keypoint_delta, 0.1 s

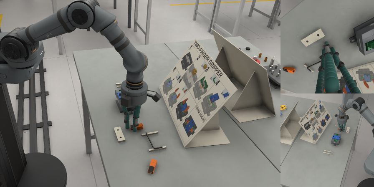R 10 763 860, 0 100 -1, -53 1 85, 24. Base. Camera 777, 3 57 82, 100 -6 0

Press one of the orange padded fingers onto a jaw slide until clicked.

R500489500497500505503500495 B500500500
